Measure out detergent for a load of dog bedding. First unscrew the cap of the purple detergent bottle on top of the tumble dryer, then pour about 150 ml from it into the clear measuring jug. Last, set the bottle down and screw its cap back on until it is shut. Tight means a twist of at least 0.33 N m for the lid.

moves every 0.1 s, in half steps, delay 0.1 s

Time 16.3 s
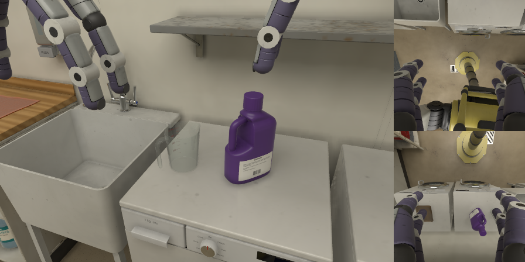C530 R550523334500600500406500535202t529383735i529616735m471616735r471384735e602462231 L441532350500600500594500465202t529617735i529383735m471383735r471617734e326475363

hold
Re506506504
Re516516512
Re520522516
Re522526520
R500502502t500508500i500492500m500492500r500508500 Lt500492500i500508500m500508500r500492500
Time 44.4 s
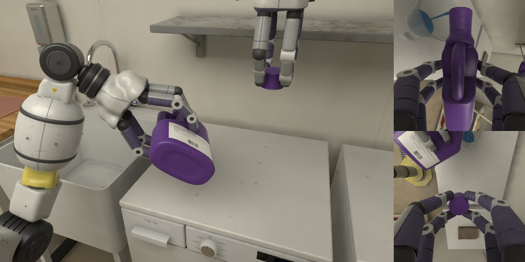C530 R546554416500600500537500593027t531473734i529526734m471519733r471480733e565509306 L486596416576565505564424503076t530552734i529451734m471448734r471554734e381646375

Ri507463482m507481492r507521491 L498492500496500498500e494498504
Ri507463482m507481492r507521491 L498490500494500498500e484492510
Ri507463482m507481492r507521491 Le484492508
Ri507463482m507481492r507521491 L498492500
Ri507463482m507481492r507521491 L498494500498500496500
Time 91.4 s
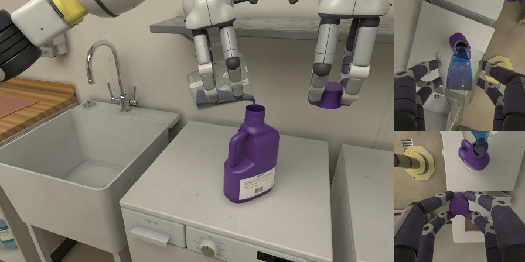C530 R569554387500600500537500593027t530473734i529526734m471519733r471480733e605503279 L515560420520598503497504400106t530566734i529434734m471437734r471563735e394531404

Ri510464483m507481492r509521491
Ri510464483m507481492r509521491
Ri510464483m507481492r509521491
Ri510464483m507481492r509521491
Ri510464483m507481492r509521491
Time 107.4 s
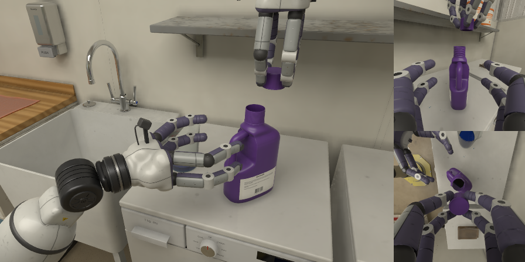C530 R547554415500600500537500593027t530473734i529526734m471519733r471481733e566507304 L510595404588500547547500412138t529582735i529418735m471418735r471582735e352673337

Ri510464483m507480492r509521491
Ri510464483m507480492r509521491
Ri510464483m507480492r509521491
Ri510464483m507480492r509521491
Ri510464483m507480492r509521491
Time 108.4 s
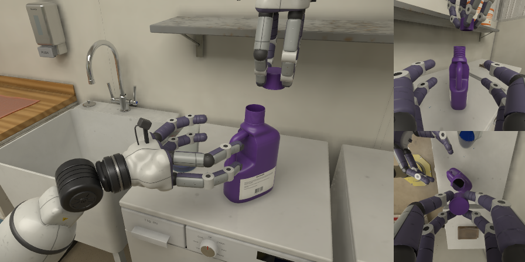C530 R547554415500600500537500593027t530473734i529526734m471519733r471481733e566507304 L510595404588500547547500412138t529582735i529418735m471418735r471582735e352673337

Ri510464483m507480492r508521491 L502502502e504504496
Ri510464483m507480492r508521491 L508508504e514510488
Ri510464483m507480492r508521491 L516518508t500496500i500503500m500503500r500497500e518512484
Ri510464483m507480492r508521491 L526526514t500491500i500509500m500509500r500491500e526514478
Ri510464483m507480492r508521491 L534536521t500496500i500504500m500505500r500495500e534516475
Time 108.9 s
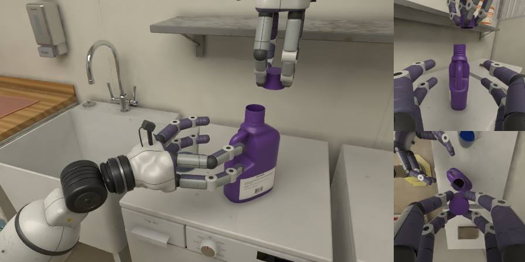C530 R547554415500600500537500593027t530473734i529526734m471519733r471481733e566507305 L513598406588500547547500412130t529577735i529422735m471421735r471579735e356675334

Ri510464483m508480492r508521491 L542544525500502500500t500491500i500513500m500513500r500487500e547522463
Ri510464483m508480492r508521491 L546548527t500501500i500502500m500502500r500498500e553522461
Ri510464483m508480492r508521491 L548546527t500501500
Ri510464483m508480492r508521491 L546544525t500499500i500499500m500499500r500501500
Ri510464483m508480492r508521491 L546540525i500507500m500507500r500493500e548512481
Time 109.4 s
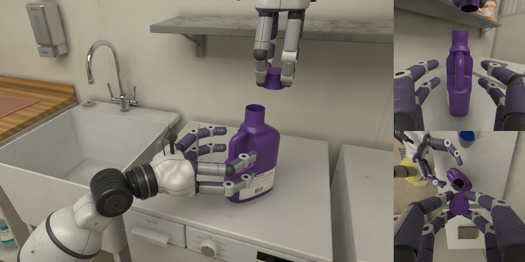C530 R547554415500600500537500593027t530473734i529526734m471519733r471481733e566507305 L525610413589500546546500411121t529574735i529428735m471427735r471573735e366679328

Ri510464483m508480492r508521491 L544530525t500496500i500504500m500504500r500496500e558512475
Ri510464483m508480492r508521491 L540522521t500491499i500513499m500512499r500488499e548506487
Ri510464483m508480492r508521491 L530512515t500481498i500524497m500524497r500476497e532500497
Ri510464483m508480492r508521491 L520508510t500495500i500505500m500505500r500495500e520500500
Ri510464483m508480492r508521491 L512504504t500496501i500504501m500504501r500501501e512500500
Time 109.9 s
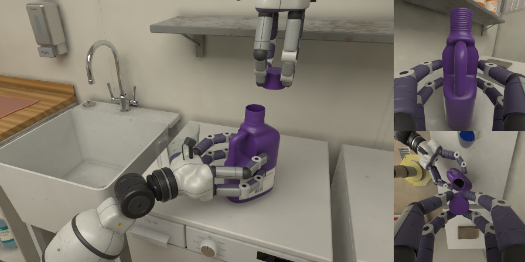C530 R547554415500600500537500593027t530473734i529526734m471519733r471481733e566507305 L534615418589500546546500411085t529558733i529447733m471445733r471557733e375680326

Ri510464483m508480492r508521491 Lt500496501i500498501m500498501e506502498
Ri510464483m508480492r508521491 Lt500495500i500500501
Ri510464483m508480492r508521491 Lt500495500
Ri510464483m508480492r508521491 Lt500493499i500511499m500511499r500489499
Ri510464483m508480492r508521491 Lt500481496i500529493m500530494r500471494
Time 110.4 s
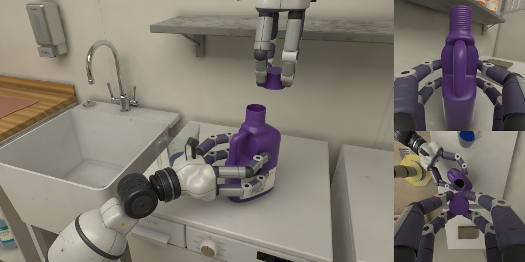C530 R547554415500600500537500593027t530473734i529526734m471519733r471481733e566507304 L535616418589500546546500411083t529554734i529446735m471443734r471557734e377680326

Ri510464483m508480492r508521491 Lt500470492i500544487m500546488r500457489
Ri510464483m508480492r508521491 Lt500468491i500545486m500547486r500455487
Ri510464483m508480492r508521491 L498500500i500543487m500545487
Ri510464483m508480492r508521491
Ri510464483m508480492r508521491
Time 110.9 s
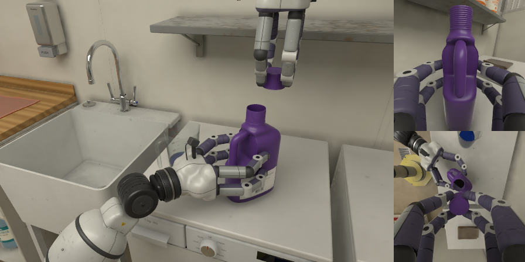C530 R547554415500600500537500593027t530473734i529526734m471519733r471481733e566507305 L536616418589500546546500411077t529552734i529450734m471447734r471554734e377680326

Ri510464483m508480492r508521491
Ri510464483m508480492r508521491
R498502500500502500500i510464483m508480492r508521491
R496508502500506504500i510464483m508480492r508521491
R494516504500512508500i510464483m508480492r508521491
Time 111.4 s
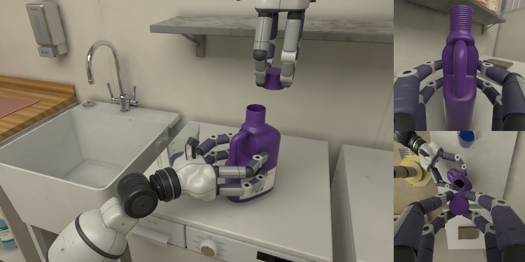C530 R547555416499600501539500592027t530473734i529526734m471519733r471481733e566507305 L535616418589500546546500411077t529552734i529450734m471447734r471554734e377680326

R492526504502518512500t497525490i510462482m508478491r508523491
R490532504504524516500t497528487i509458479m508474488r508527488
R488534506506526520500t496531486i509454476m507470486r508531485
R488534506504524520500t496533485i509453476m507468485r508533484
R490534504504520516500i509453475m507468485r508533484
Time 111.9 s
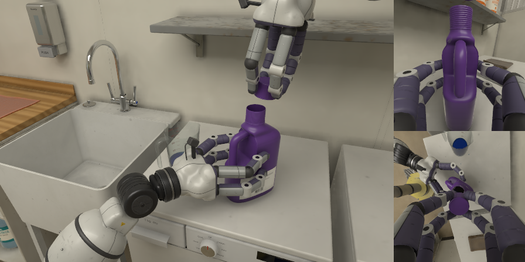C530 R543563417486599505557504582026t530474734i529526734m471519733r471481733e578512302 L535616418589500546546500411077t530552734i529450734m471447734r471554734e377680326

R494530504504514512500i509453475m507468484r508533484
R498522502i509453475m507468484r508533484
R498516502500496504500i509453475m508468484r508533484
R496516502502484500500t496531486i509455477m508470487r508531486
R496518502504476498500t497526489i510462482m508478491r509523490
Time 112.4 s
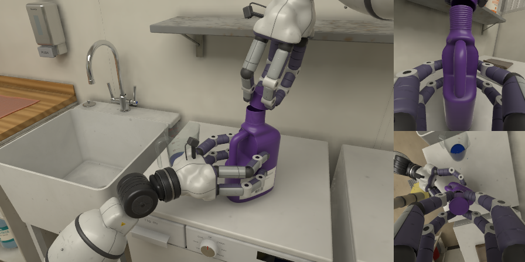C530 R542569418482598507560506580026t530474734i529526734m471518733r471481733e583516301 L535616418589500546546500411077t530552734i529450734m471447734r471554734e377680326

R492516504506474498500t497528488i510459480m508475489r509527488
R488512506506474500500t496531485i510455476m508470486r508531485
R490514506504476498500t496533484i509453475m508468484r508533484
R492518504502476494500i509453475m508468485r508533485e484498508
R490518506498474484500t496532485i509452475m508468485r508532485e458492515
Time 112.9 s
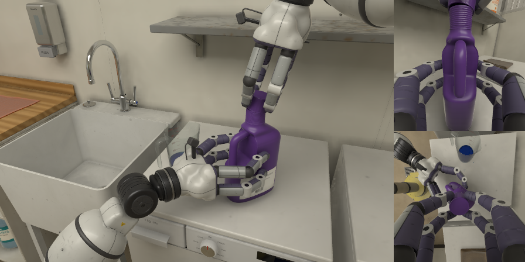C530 R540572419482598506536501593026t530475733i529527734m471519733r471482732e582518303 L536616418589500546546500411077t530552734i529450734m471447734r471554734e377680326

R488518506496474474500i510452475m508467484r508532485
R490510504495476472500i510452475m508468485r508532485
R494500500494480476500i510452475m508468485r509532485
Ri510452475m508468485r509532485 L498500500
Ri510452475m508468485r509532485
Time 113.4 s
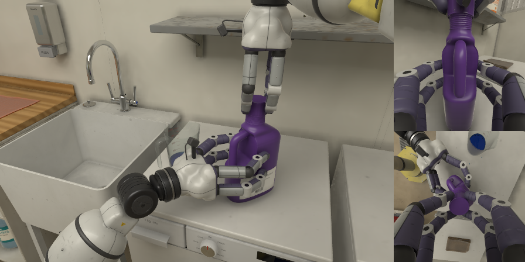C530 R539574419499600500517501599026t530474733i529526734m471519733r471481732e568516308 L535616418589500546546500411077t530552734i529450734m471447734r471554734e377680326

R502500500500500498500t496530486i510454476m508470486r509530486 L500500500
Ri510454476m508470486r509530486
Rt496532485i510452475m508468485r509532485
R502500500i510452475m508468485r509532485 L500500500
R502510500i510452475m508468485r509532485
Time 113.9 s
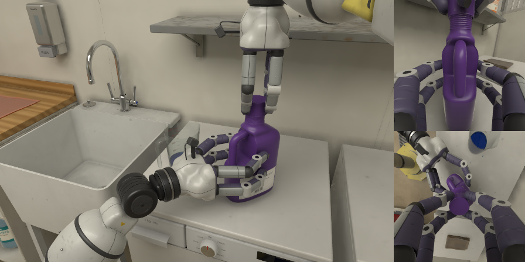C530 R538574419500600499517501599026t530474733i529526734m471519733r471481732e567516308 L535616418589500546546500411077t530552734i529450734m471447734r471554734e377680326

R500522500i510452475m508468485r509532485
R500528500i510452475m508468485r509532485
R500524500500504500500i510452474m508468484r509532485
R500512498500522500500i510452474m508468484r509532485
R502504498500544500500i510452474m508469485r509531485
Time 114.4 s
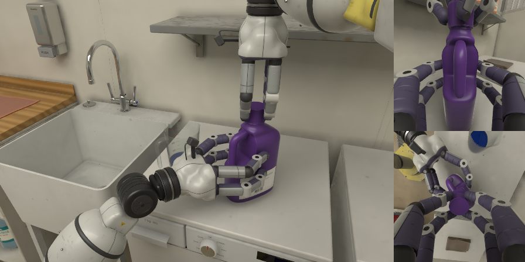C530 R538579419500600500524500597026t530474733i529526733m471518733r471482732e570518308 L535616418589500546546500411077t530552734i529450734m471447734r471554734e377680326

R502504498500566500500i510452475m508469485r509531485 L500500500
R502504498500578500500i510452475m508469485r509531485
R502504498500584500500i510452475m508469485r509531485
R502504498500584500500i510452474m508469485r509531485
R502504498500584500500i510452474m508469485r509531485e500490496
